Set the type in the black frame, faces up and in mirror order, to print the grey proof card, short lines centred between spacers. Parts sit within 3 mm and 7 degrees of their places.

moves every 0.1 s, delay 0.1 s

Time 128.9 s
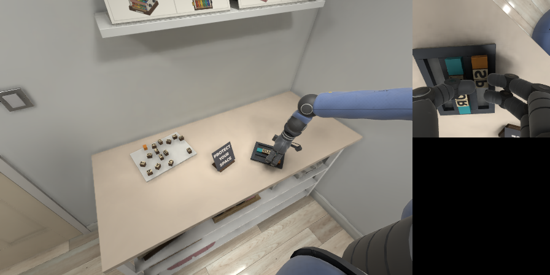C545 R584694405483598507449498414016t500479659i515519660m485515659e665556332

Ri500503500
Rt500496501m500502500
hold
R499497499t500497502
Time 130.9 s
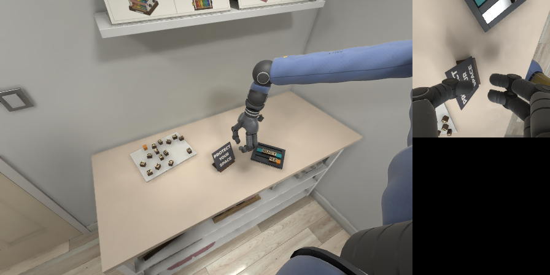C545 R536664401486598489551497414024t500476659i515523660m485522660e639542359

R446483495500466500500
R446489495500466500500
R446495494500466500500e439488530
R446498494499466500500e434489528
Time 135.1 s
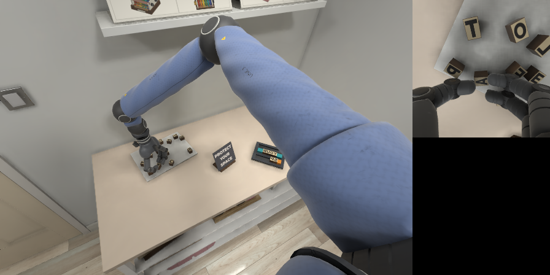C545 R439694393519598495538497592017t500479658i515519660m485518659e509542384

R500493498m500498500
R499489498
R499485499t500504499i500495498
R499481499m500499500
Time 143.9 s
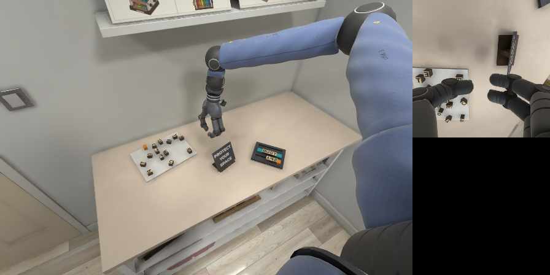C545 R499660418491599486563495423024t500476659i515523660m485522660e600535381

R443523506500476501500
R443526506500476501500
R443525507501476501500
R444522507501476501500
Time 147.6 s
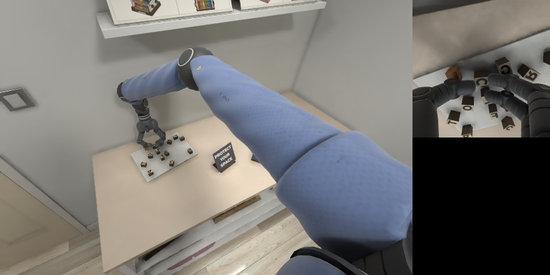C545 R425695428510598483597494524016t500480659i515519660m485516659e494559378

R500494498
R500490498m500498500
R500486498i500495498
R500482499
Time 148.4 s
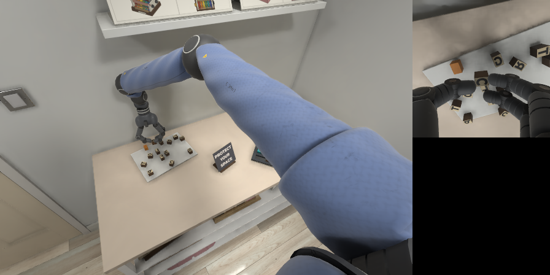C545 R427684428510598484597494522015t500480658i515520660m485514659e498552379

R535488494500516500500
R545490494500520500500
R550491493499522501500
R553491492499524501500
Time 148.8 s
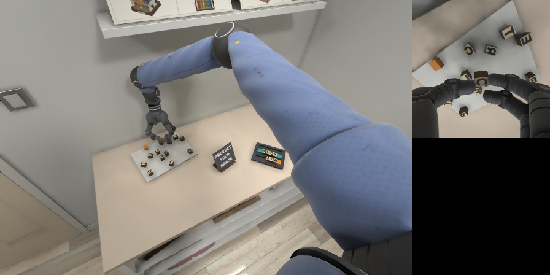C545 R442680426505598483600494498015t500480658i515520660m485514659e518546386

R554490492500524500500
R554488491500524500500
R554486491500525500500
R555484492499525500500
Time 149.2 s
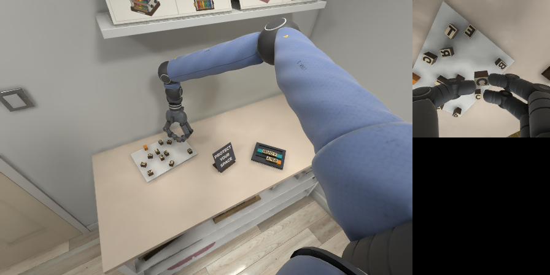C545 R465676423498598483593495463015t500480658i515520660m485514659e551545390

R554481492499525500500e570496492
R554478492500524500500
R554475491500524500500
R554475492500524500500
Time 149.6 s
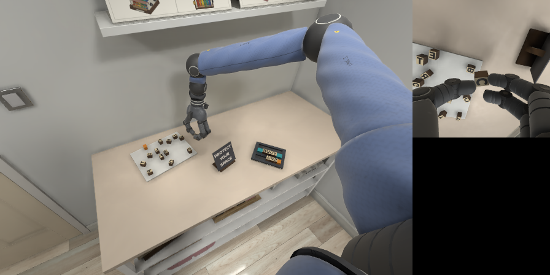C545 R488666420492599486573496432015t500480658i515520660m485514659e582542387

R554479491500525500500
R553483492500525500500e557500477
R553489492499524499500e556499475
R553493492499524499500
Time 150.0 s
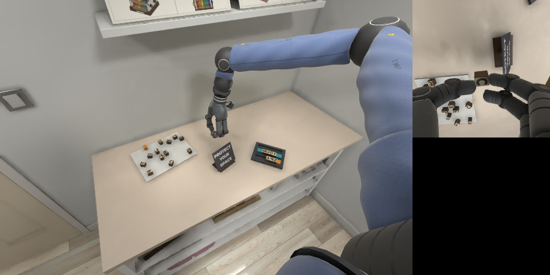C545 R510660417487599490544497410015t500480658i515520660m485514659e610543377

R554498491500524499500
R554501492500524499500
R554506491500524500500
R553511491500525500500e545510466
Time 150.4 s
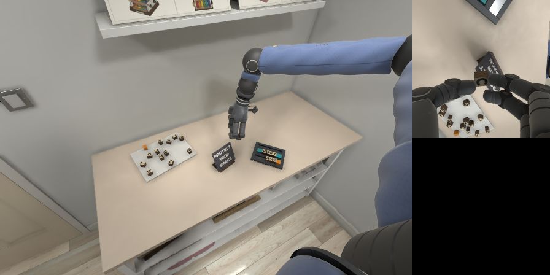C545 R533659415485599495509497400015t500480658i515520660m485514659e632544365

R554516491500525499500
R553519492500524499500
R552521492501524499500
R547523492501522499500
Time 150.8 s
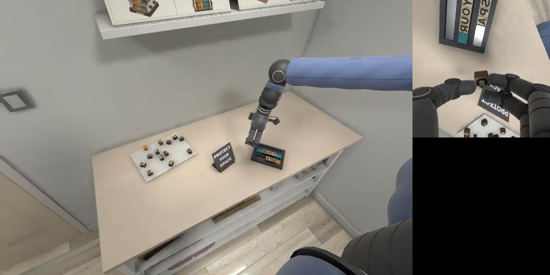C545 R556668412484599501473497404015t500480658i515520660m485514659e650550350

R540527493500518499500
R529529495500513499500e512509486
R520529496501510499500e507506492
R511527498501506500500e502509497
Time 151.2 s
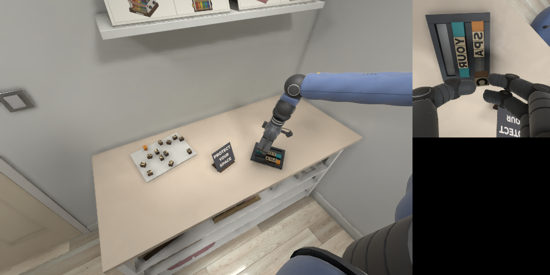C545 R571680410486599505450497413015t500480658i515520660m485514659e659555340

R505524498e500508500
R502515498e498507502
Re500504500
hold
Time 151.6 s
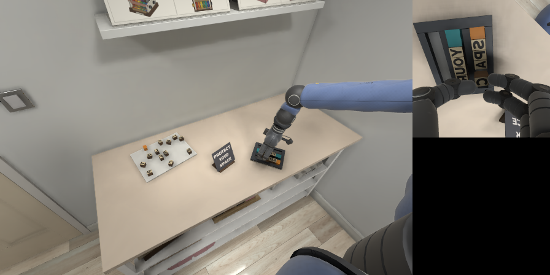C545 R574689409486599506447497415015t500480658i515520660m485514659e659557339

hold
hold
R499499499
hold
R499499499
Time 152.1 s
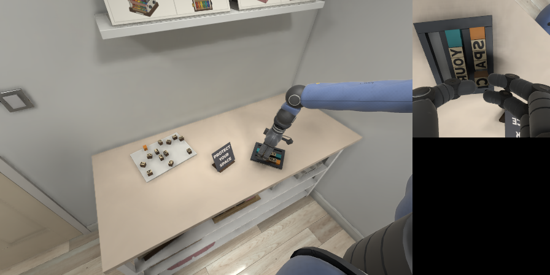C545 R574688409486599506447498415015t500480658i515520660m485514659e660557339

hold
R499498499t500503499i500494497
hold
hold
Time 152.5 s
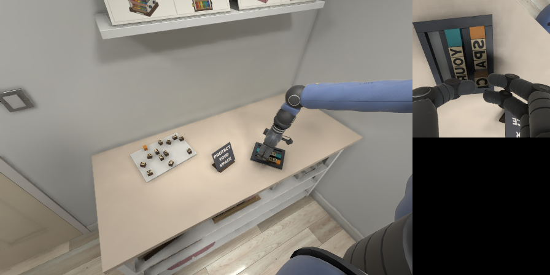C545 R574689409486599506447498415015t500480659i515520660m485514659e659557339

R499502499501500500500
R499506498
R500508498501500500500
R501507498
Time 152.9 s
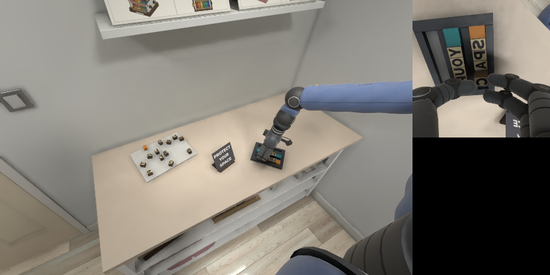C545 R574691409486599507447498415015t500480659i515519660m485514659e659558340

R500504498
R499502498
hold
R499500498
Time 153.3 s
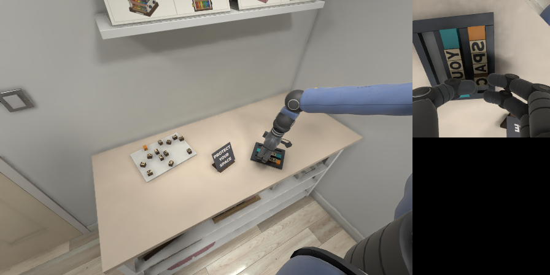C545 R574693409486599507447499415015t500480659i515519660m485514659e659559340

hold
R500500499
R500502499
R500503499500500501500
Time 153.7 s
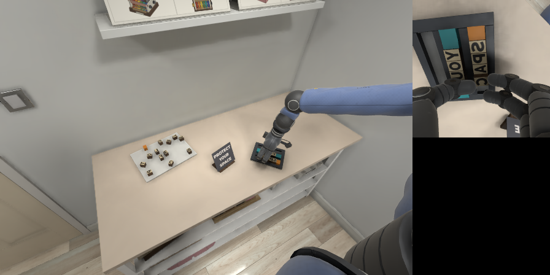C545 R574694409486599507447499415015t500480659i515519660m485514659e659559340

R500502499
R500501499
hold
hold
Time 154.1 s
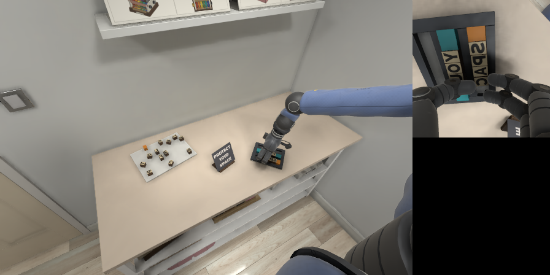C545 R574695409485599507447498415015t500480659i515519660m485514659e659560340

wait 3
R500498499
hold
R500498499
hold
hold
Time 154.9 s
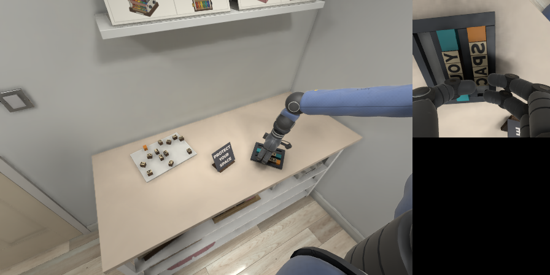C545 R574695409485599507447498415015t500480659i515519660m485514659e659560339

Rt500502499i500497499
Rt500500499i500500501
Rt500498500i500502500m500502500
Rt500497500i500503500m500503500
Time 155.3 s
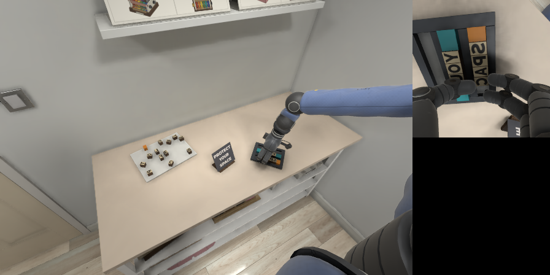C545 R574695409485599507447498415015t500480659i515519660m485514659e659560339

Rt500496500i500504499m500507500
Ri500502500m500506501
hold
hold
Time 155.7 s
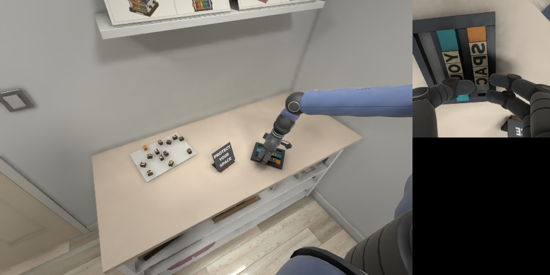C545 R574695409485599507447498415023t500476659i515523660m485520659e659560339

R500497499
R500495499
R499491498
R499487498m500501500
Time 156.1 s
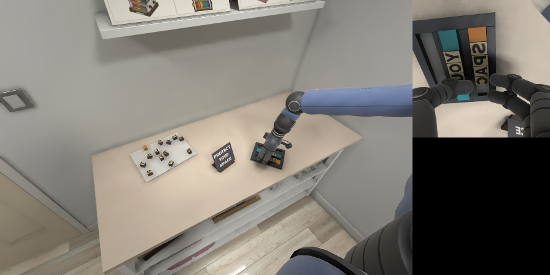C545 R574694409485599507447498415024t500475659i515523660m485521660e660559339

R496475499
R491458501499501500500t500501500e501487500
R481447506500502500500t500501500
R470447509500504500500
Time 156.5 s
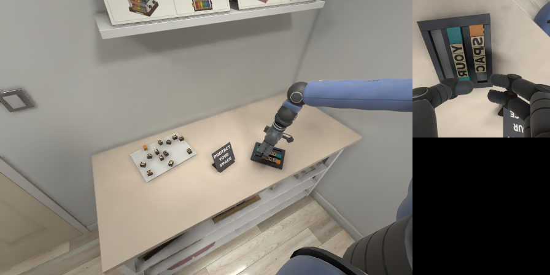C545 R572681410485599507446498416024t500476659i515523660m485522660e661556338

R459455512500505500500
R452465516499506499500
R447475517499507500500e464490537
R445482517500507500500e463491536
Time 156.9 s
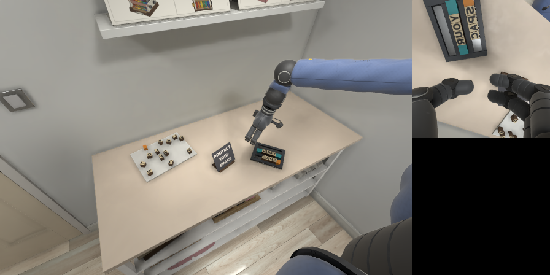C545 R555664416486599508440498420024t500476659i515523660m485522660e653551347

R446485517501507500500e462493534
R446487516501507500500e460495533
R446490516500507501500e460497531
R447495517500507501500e457499530
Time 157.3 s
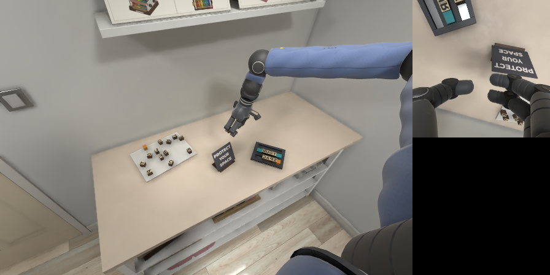C545 R532659423486599510432498427024t500476659i515523660m485522660e637547361

R446500517501507501500
R446504516501508500500
R446509516501508500500
R447517517501507501500
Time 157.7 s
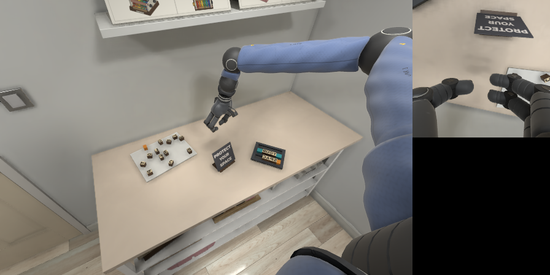C545 R510660431487599511424498435024t500476659i515523660m485522660e617547374

R447523517501507501500e448514522
R447526517501507501500
R446528516502507500500
R447529516502507500500
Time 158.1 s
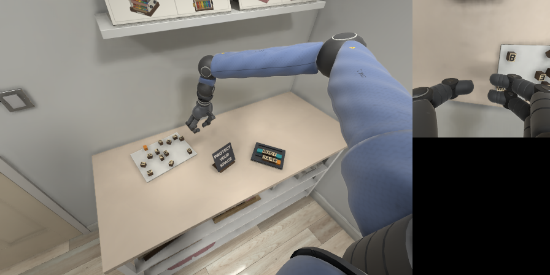C545 R487671439488598512418497443024t500476659i515523660m485522660e595552384

R451526516502507501500
R457525514502506501500
R467522510501504501500e461517505
R477520507501503500500
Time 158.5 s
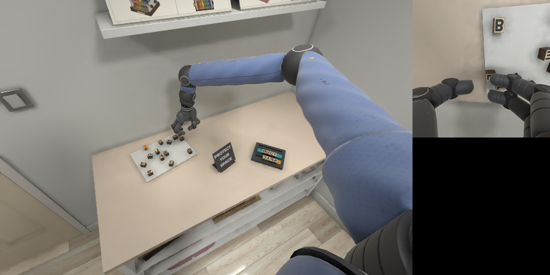C545 R468683445489598514413497451024t500476659i515523660m485522660e573562389

R487515504
R493512501501501501500
R497507500
hold
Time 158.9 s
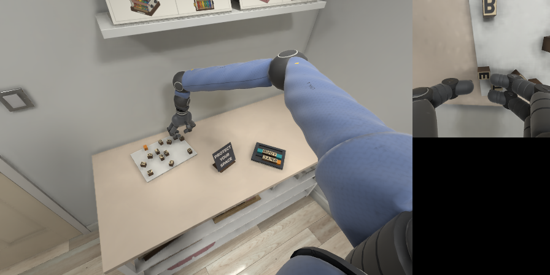C545 R463690447489598515412497453024t500476659i515523660m485522660e564566389

R499499499501500500500
hold
hold
R498502498
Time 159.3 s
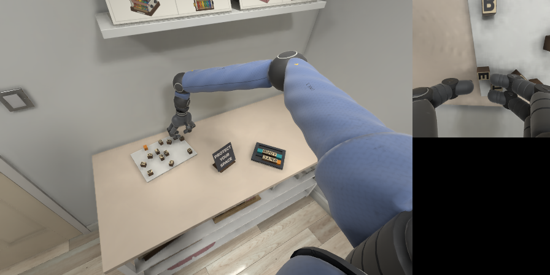C545 R462690447489598516412497453024t500476659i515523660m485522660e564567389

R497506497
R497507497
R498506498
R499505498
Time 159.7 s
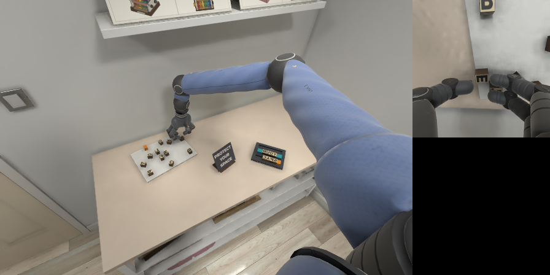C545 R462693447489598516412497453024t500476659i515523660m485522660e563568389

R500503498
R500501499
hold
hold
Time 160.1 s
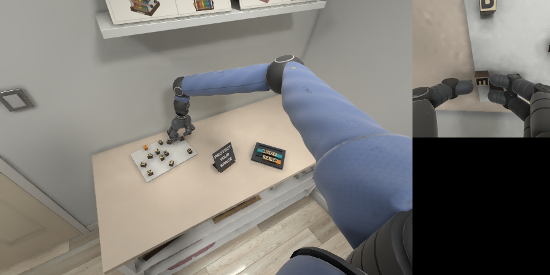C545 R462695447489598516412497453024t500476659i515523660m485522660e562569389

hold
Rt500505500i500495500m500496500
hold
Ri500495500m500496501
Rt500498500i500499500m500499501
Rt500500499i500498499m500500499
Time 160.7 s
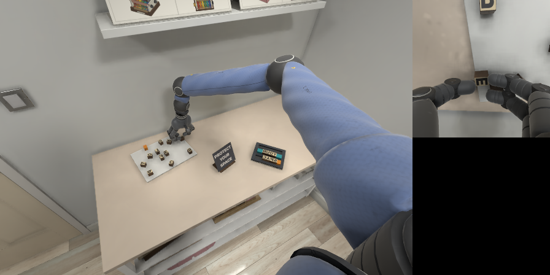C545 R462695447489598516412497453017t500480659i515520661m485519660e562570389

Rt500502498i500497498m500499499
R499498498t500504498i500496498m500498498
R499495498m500498499
R499492499
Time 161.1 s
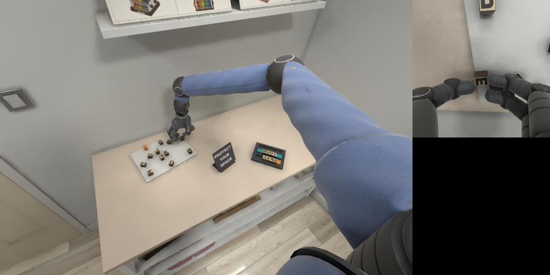C545 R462695447489598516412497453017t500479658i515519660m485517659e562570389

R500488499
R500485499
R500481499
R502478498
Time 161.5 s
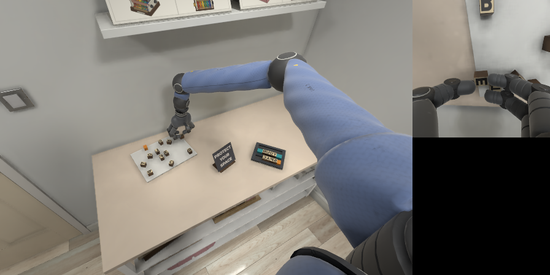C545 R462690447489598516412497453016t500479658i515519660m485516659e563567389

R507475496500499499500e508486500
R516476493500498499500e517486499
R527480490500496499500e528487497
R537483487499495500500e538490495
